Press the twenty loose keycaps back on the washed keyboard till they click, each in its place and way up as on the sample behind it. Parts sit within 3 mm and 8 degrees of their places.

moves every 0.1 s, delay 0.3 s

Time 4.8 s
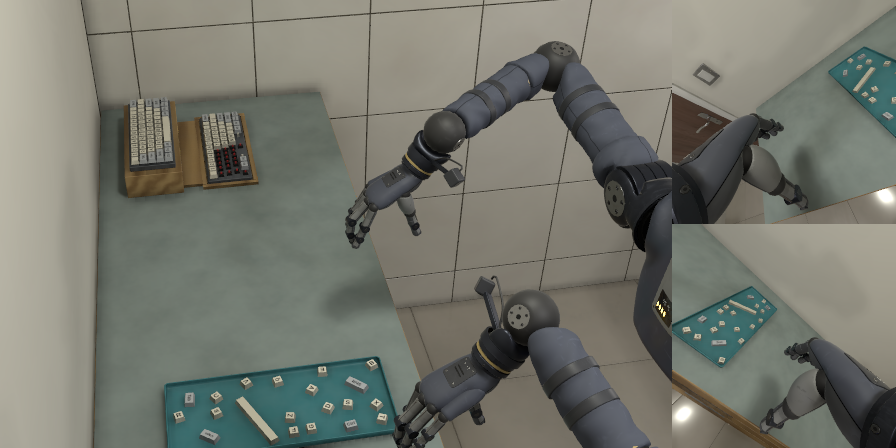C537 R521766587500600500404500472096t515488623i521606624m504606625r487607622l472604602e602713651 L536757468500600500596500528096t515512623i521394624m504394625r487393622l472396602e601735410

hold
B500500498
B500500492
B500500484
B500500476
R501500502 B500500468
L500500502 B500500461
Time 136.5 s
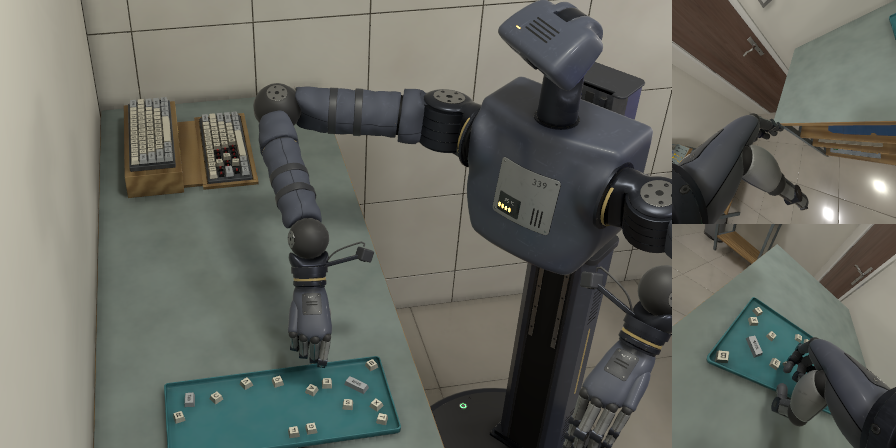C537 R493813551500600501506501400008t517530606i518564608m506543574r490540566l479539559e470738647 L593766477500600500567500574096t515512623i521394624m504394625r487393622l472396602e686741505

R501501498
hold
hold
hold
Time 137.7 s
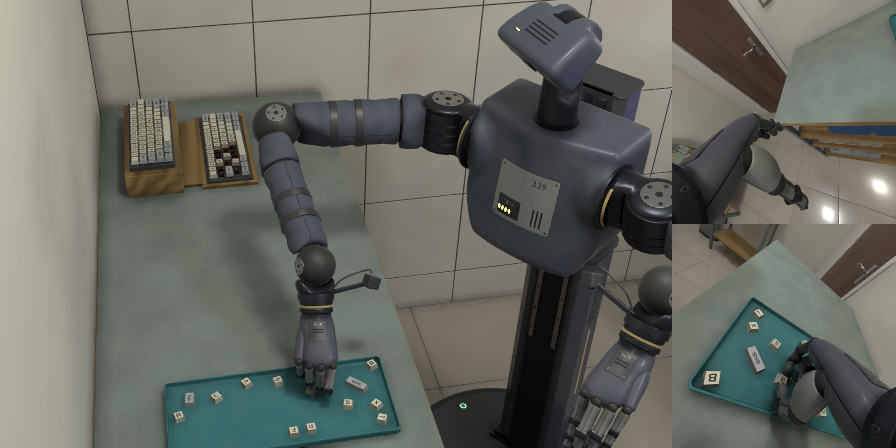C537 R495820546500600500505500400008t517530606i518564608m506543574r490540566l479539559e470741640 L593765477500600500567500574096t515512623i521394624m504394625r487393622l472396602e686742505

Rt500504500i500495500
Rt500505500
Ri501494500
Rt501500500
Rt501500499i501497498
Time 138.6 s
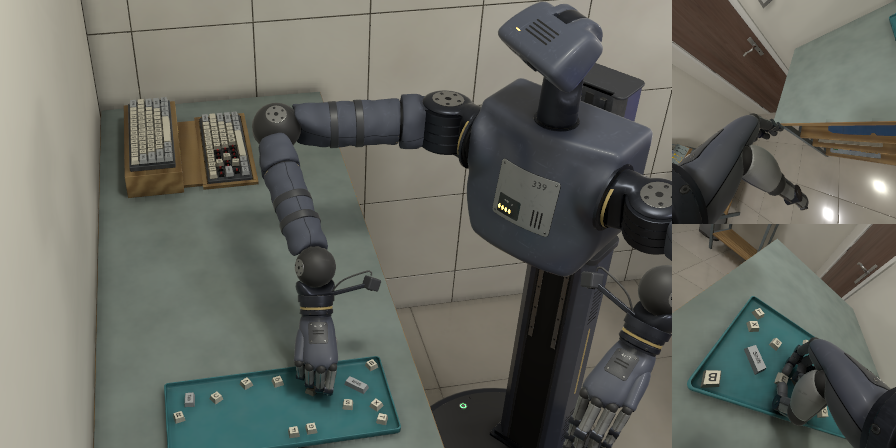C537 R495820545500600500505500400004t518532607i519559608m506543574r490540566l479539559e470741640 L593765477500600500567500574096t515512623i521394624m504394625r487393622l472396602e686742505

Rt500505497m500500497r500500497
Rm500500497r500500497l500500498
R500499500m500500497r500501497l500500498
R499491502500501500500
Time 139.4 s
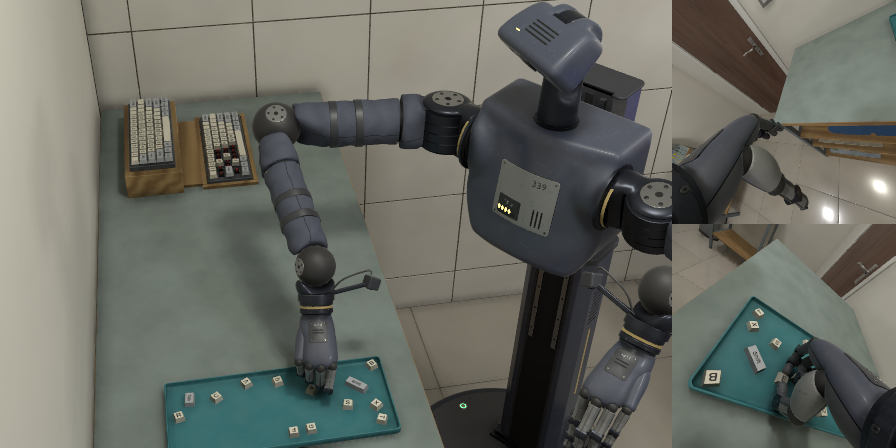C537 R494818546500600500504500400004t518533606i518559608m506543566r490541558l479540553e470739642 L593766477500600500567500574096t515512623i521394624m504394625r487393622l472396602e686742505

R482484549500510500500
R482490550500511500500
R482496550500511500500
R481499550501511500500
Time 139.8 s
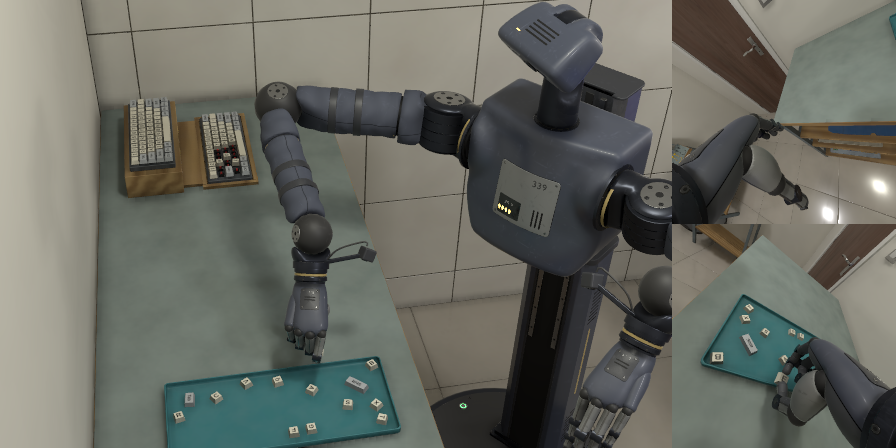C537 R488809562499600500491500400004t518533606i518559608m506544563r490542556l478542551e472737664 L593765477500600500568500574096t515512623i521394624m504394625r487393622l472396602e686742505

R481500551501511500500
R481500551500511500500
R481500551501511499500
R481500550501511499500e539512543
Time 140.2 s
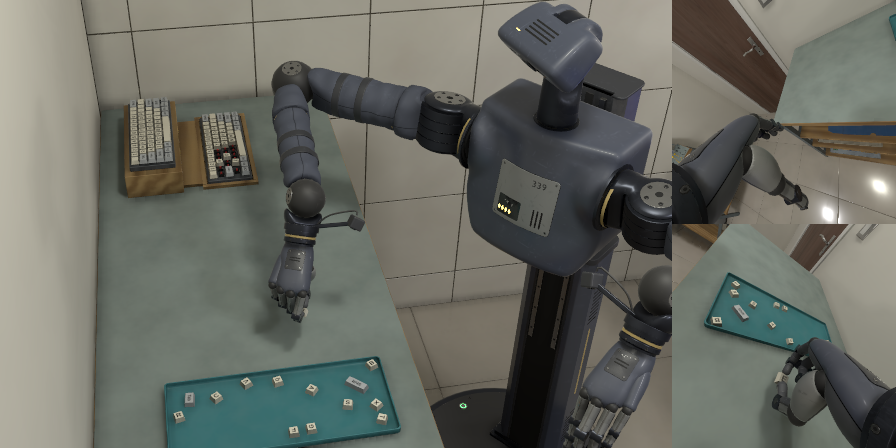C537 R479807587499600500472499404004t518533606i518559608m506544563r490542556l478542551e482741689 L593765477500600500567500574096t515512623i521394624m504394625r487393622l472396602e686742505

R481500550500511500500
R481500550500511500500
R481501551501512500500
R481500551501512500500e540510524
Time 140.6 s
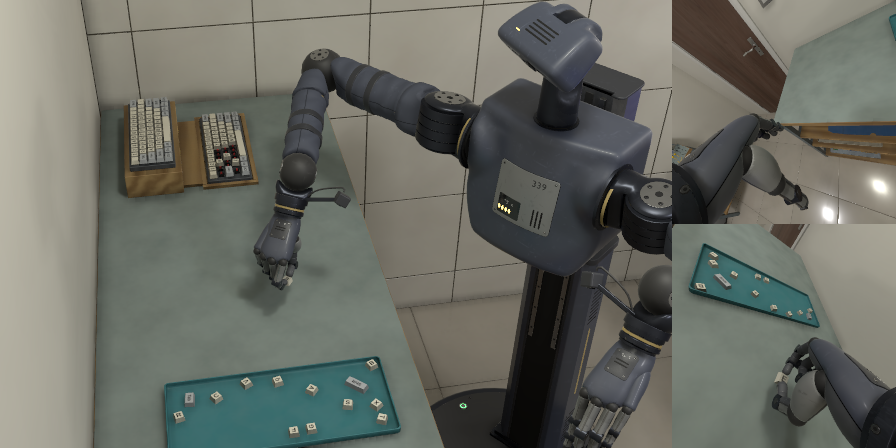C537 R472807607500600500458500409004t518533606i518559608m506544563r490542556l478542551e499746709 L593765477500600500567500574096t515512623i521394624m504394625r487393622l472396602e686742505

R481500551501511500500e539508521
R481500550500511500500e536505517
R481500551500511500500e533505513
R481500551501511500500e529505510
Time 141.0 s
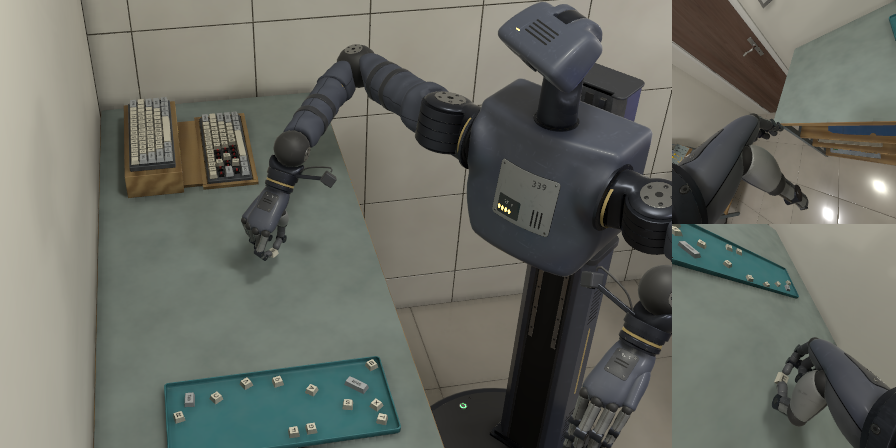C537 R462807632500600500441500419004t518533606i518559608m506544563r490542556l478542551e517750720 L593765477500600500567500574096t515512623i521394624m504394625r487393622l472396602e686742505

R481500550501512500500
R481500550500512500500
R481500551500511500500e517503504
R481500551501511500500e514504503
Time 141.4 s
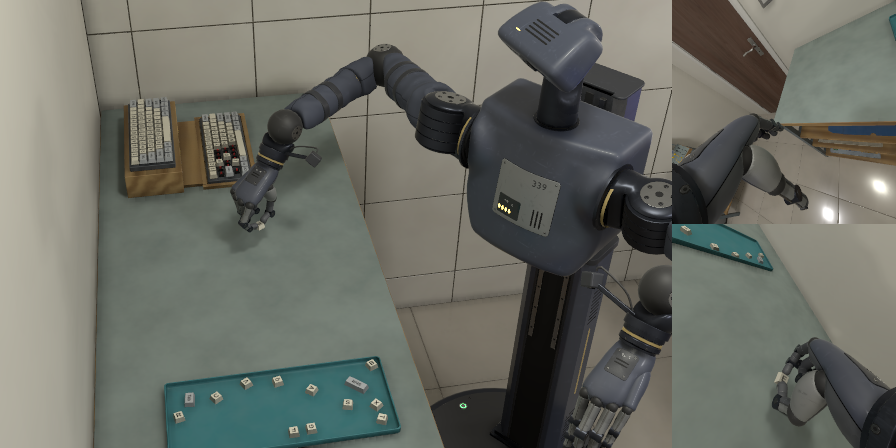C537 R455807652500600500430500429004t518533606i518559608m506544563r490542556l478542551e530751725 L593765477500600500567500574096t515512623i521394624m504394625r487393622l472396602e686741505

R481500551501511500500e510503502
R481500550500511500500e506501501
R481500550500512501500e503503500
R481500551501512501500
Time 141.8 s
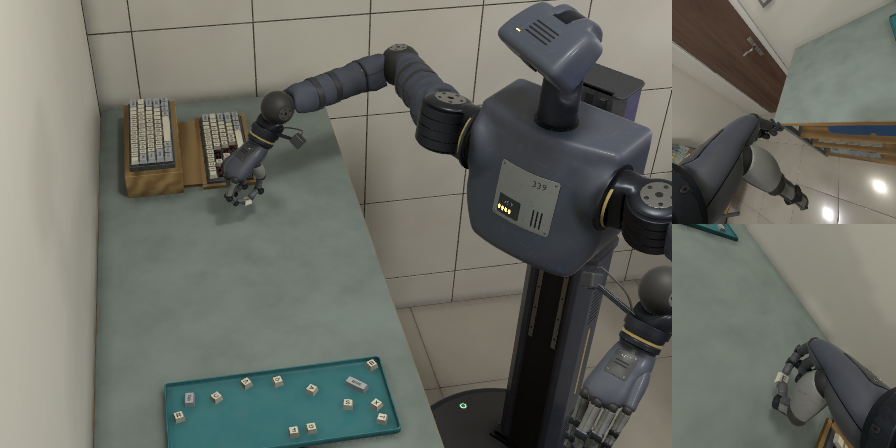C537 R447807675500600500418500442004t518533606i518559608m506544563r490542556l478542551e536753726 L593765477500600500567500574096t515512623i521394624m504394625r487393622l472396602e686742505

R481501551501511500500
R480503550501511500500
R481506549500511500500
R482509547500511500500e489507496
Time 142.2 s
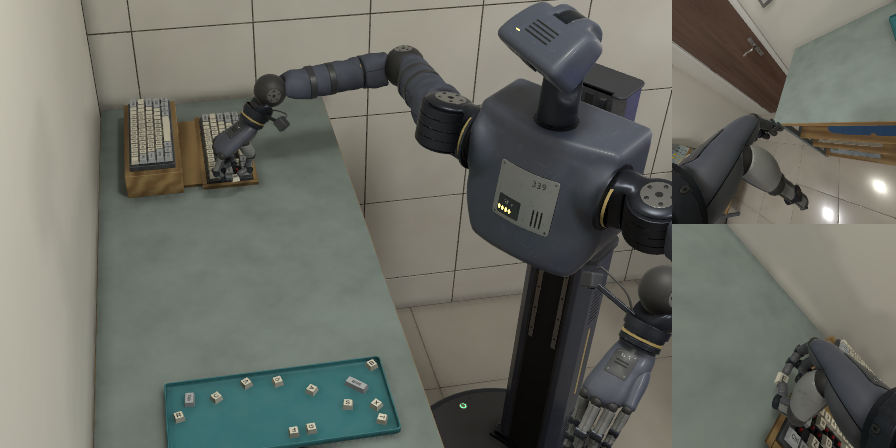C537 R438807700500600500409500459004t518533606i518559608m506544563r490542556l478542551e536753726 L593765477500600500567500574096t515512623i521394624m504394625r487393622l472396602e686742505

R484511543501510501500
R488509533501507501500
R492506521501505500500
R496502510
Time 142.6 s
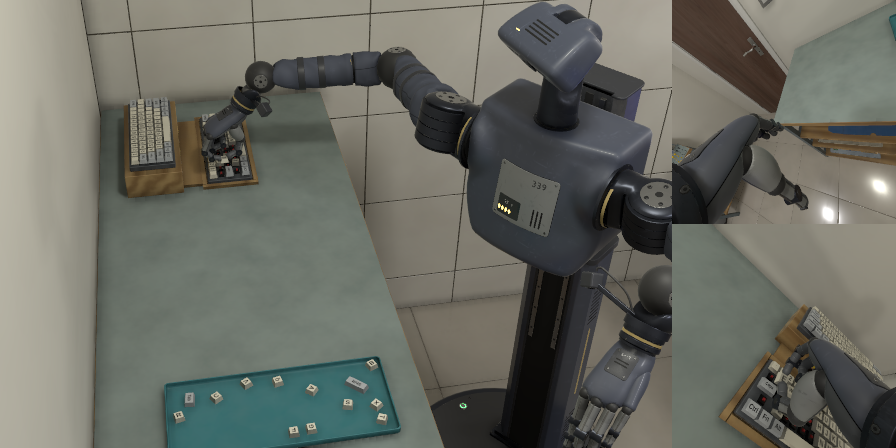C537 R430810718500600499404500473004t518533606i518559608m506544563r490542556l478542551e531755725 L593765477500600500567500574096t515512623i521394624m504394625r487393622l472396602e686742505

hold
hold
hold
hold
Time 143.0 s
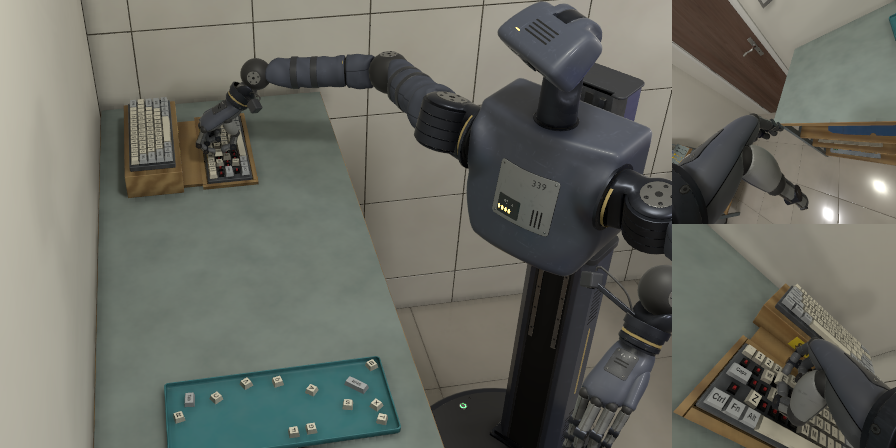C537 R427812727500600500402500479004t518533606i518559608m506544563r490542556l478542551e529756724 L593765477500600500567500574096t515512623i521394624m504394625r487393622l472396602e686742505

R501502501499501500500
R501504501
R500505500
R500506500
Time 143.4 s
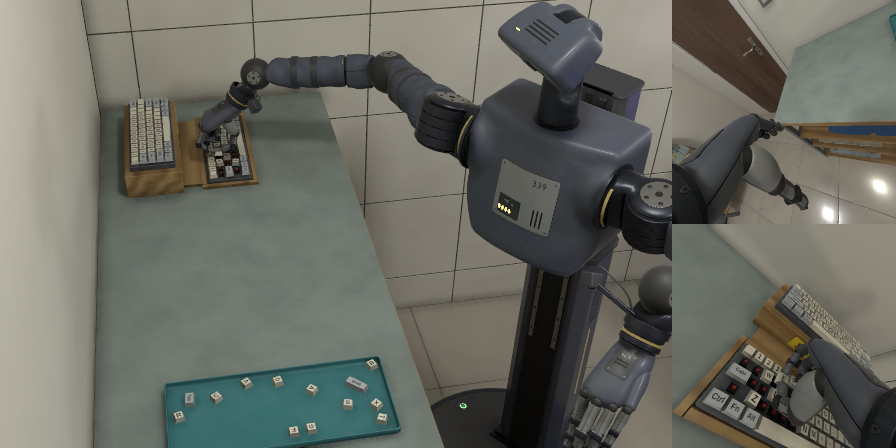C537 R428812727500600500402500479004t518533606i518559608m506544563r490542556l478542551e529756724 L593765477500600500567500574096t515512623i521394624m504394625r487393622l472396602e686742505

R500505500500500501500
R500503500
R500502500
Rt499504498i500496498
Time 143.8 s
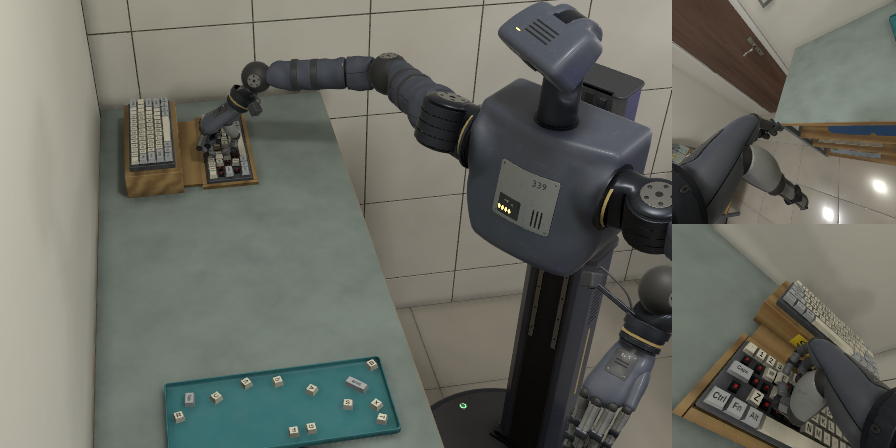C537 R428815727500600500402500480004t518533606i518559608m506544563r490542556l478542551e529757724 L593765477500600500567500574096t515512623i521394624m504394625r487393622l472396602e686742505

Rt500501499i500498499
Rt500499500i500501500
Rt500498500i500502500
Rt500498500
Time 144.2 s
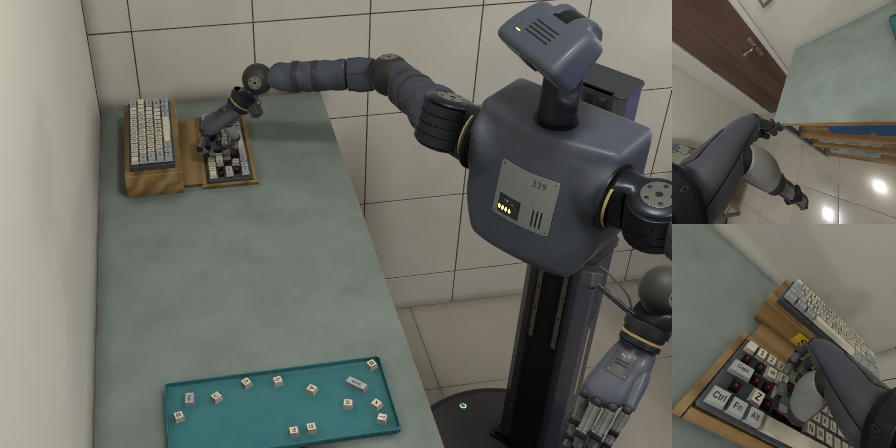C537 R428815727499600500402499480004t518533606i518560608m506544563r490542556l478542551e529757724 L593765477500600500567500574096t515512623i521394624m504394625r487393622l472396602e686742505

Rt500499500i500502500m500499502r500499502l500499501
Rt500501500m500499506r500499504l501498503
Rm500500507l501498506
Rm500500506r500499506
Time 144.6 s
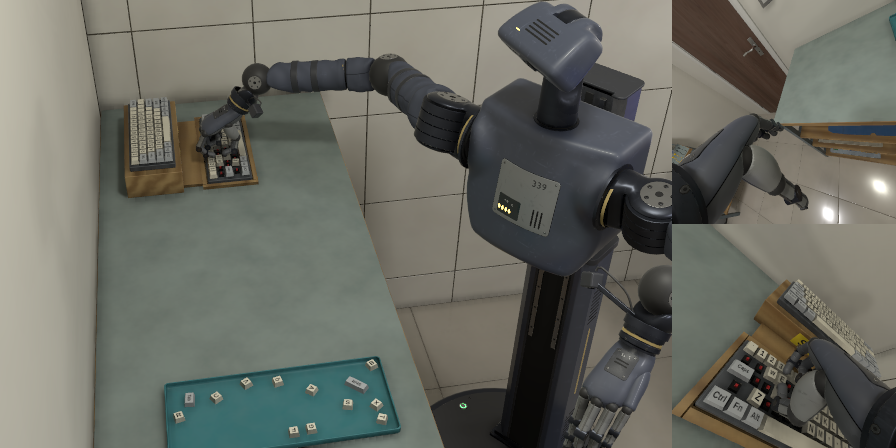C537 R428815727499600500402499480007t518531606i518562608m506544563r490542557l478542551e529757724 L593765477500600500567500574096t515512623i521394624m504394625r487393622l472396602e686742505

Rm500500505
Rm500500504r500499504l500500502
R501499500l500500502
R501492498r500500502
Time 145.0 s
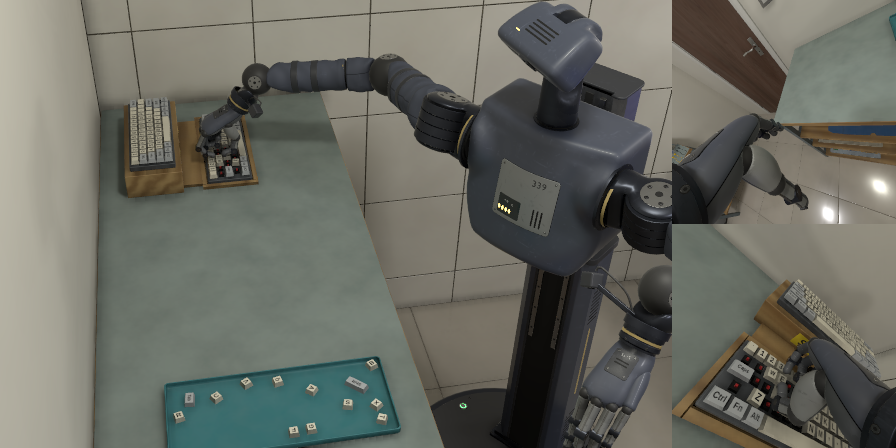C537 R428815727499600500402499480006t518532606i518562608m506543572r490540564l479540557e529757724 L593765477500600500567500574096t515512623i521394624m504394625r487393622l472396602e686742505

R502485494
R507484479500498500500
R513487463500495500500t499498500i499501499
R516490455500494500500
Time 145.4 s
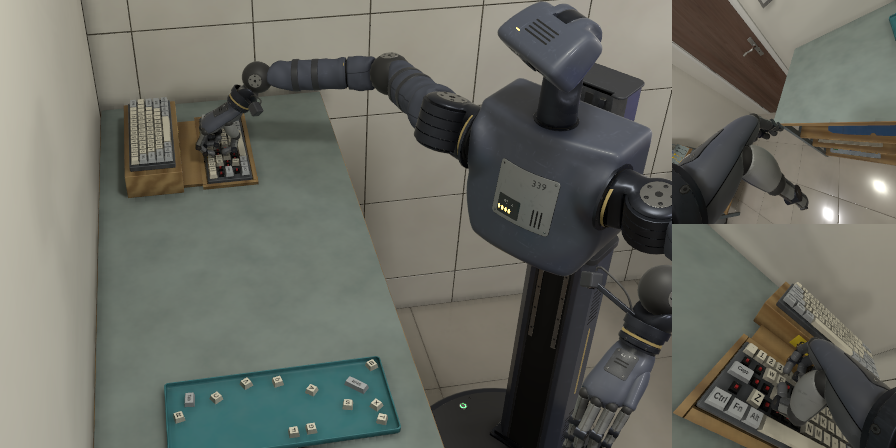C537 R428812726499600500402499480006t518532606i518562608m506544574r491540566l479540559e530756724 L593765477500600500567500574096t515512623i521394624m504394625r487393622l472396602e686742505

R516493451500494500500i500501500e510496503
R516496450500494499500
R517498450499494499500
R517499450499494500500
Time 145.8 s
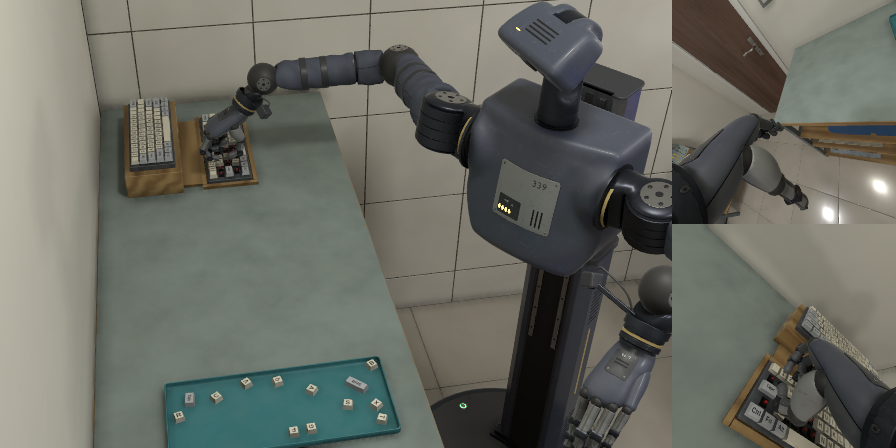C537 R434807707499600500404499472008t517530606i518563608m506544574r491540566l479540559e536753726 L593765477500600500567500574096t515512623i521394624m504394625r487393622l472396602e686742505

R517500450500494500500e499499500
R517500450500494500500e495500499
R516500450499494500500e491499498
R517500450499494499500e488501497
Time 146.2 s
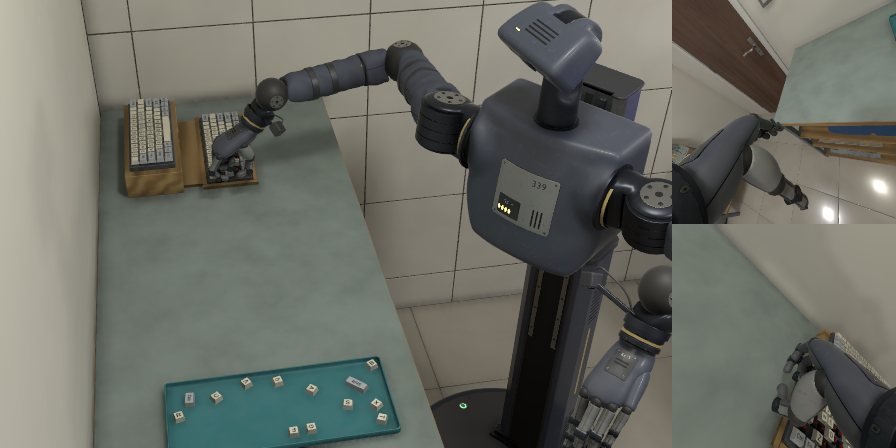C537 R443807682499600500407499462008t517530606i518564608m506544574r491540566l479540559e537751727 L593765477500600500567500574096t515512623i521394624m504394625r487393622l472396602e686742505

R517500450500494499500e484501496
R518500451500494500500e482500495
R518500451500494500500e480499495
R519500451499494500500e476499492
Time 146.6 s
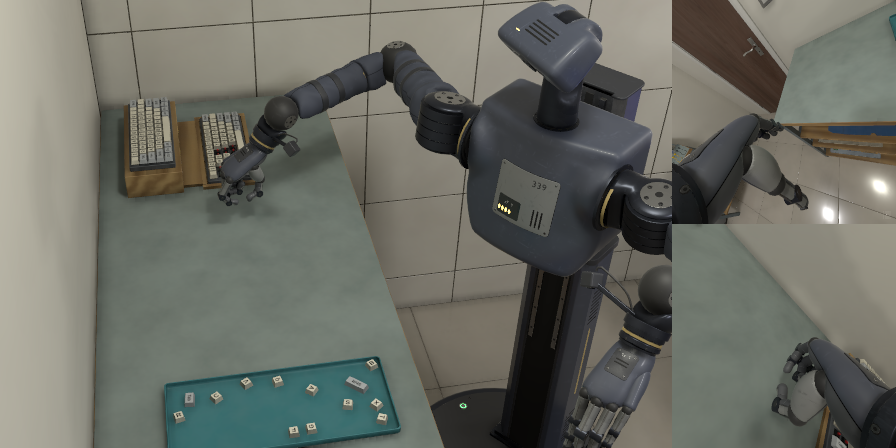C537 R450807660500600500411500454008t517530606i518564608m506544574r491540566l479540559e531751726 L593765477500600500567500574096t515512623i521394624m504394625r487393622l472396602e686742505

R520500451499493500500e473501489
R520500451500493500500e469500487
R521499452500494500500e465497483
R522500452500494500500e462494480
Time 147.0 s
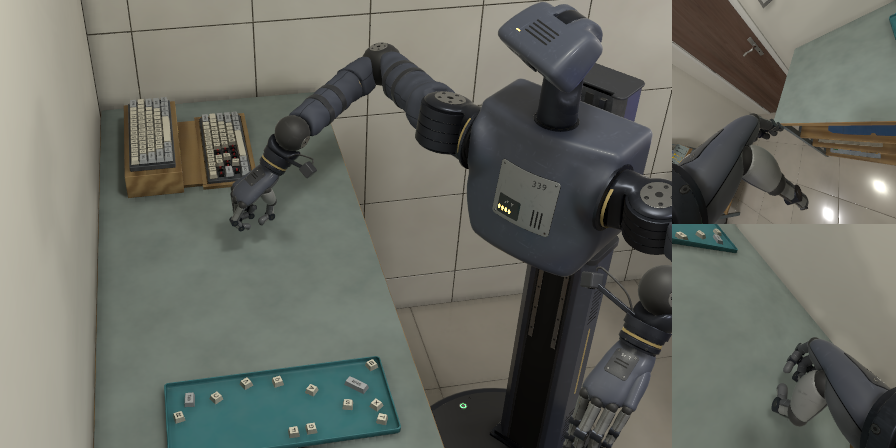C537 R458807641500600500415500447008t517530606i518564608m506544574r491540566l479540559e521751722 L593765477500600500567500574096t515512623i521394624m504394625r487393622l472396602e686742505

R522500452500494500500e459492475
R523500453500494500500
R524500453499494500500
R525500453499494499500
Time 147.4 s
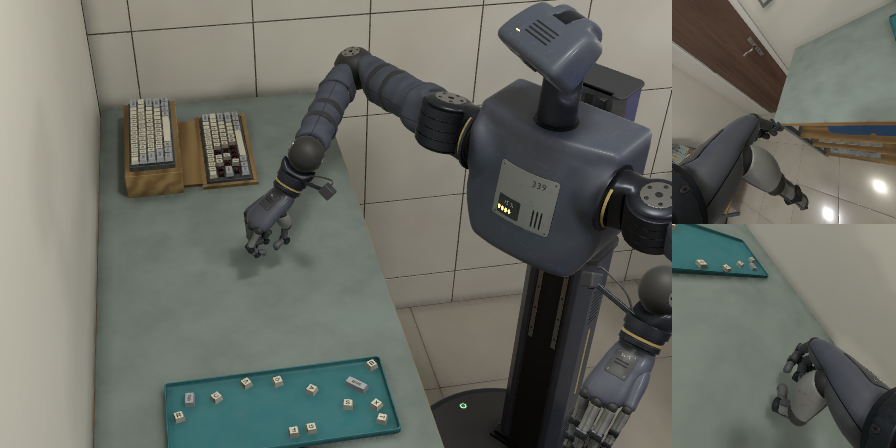C537 R467807619499600500421500439008t517530606i518564608m506544574r491540566l479540559e504748713 L593765477500600500567500574096t515512623i521394624m504394625r487393622l472396602e686742505

R525500454500494499500
R525500454500494500500
R526500454500494500500e466484443
R526499454500494500500e472485437
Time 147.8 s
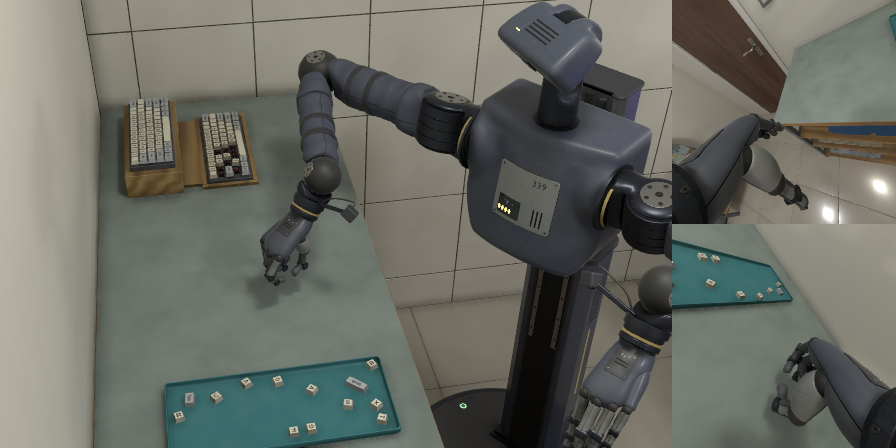C537 R478807599500600500427500432008t517530606i518564608m506544574r491540566l479540559e485742695 L593765477500600500567500574096t515512623i521394624m504394625r487393622l472396602e686742505

R526499454500494500500e478489437
R526501454500494500500e484492437
R526502454499494500500
R525506455499494500500
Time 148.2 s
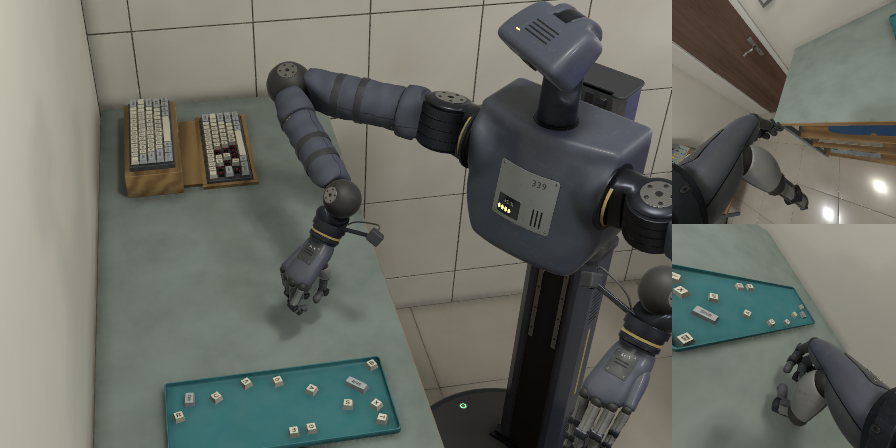C537 R489807578500600500433500426008t517530606i518564608m506544574r491540566l479540559e473736668 L593766477500600500567500574096t515512623i521394624m504394625r487393622l472396602e686742505

R525510456500494500500
R523514458500494500500e504505445
R521515463499495500500e506507454
R516512473499496500500e506506467
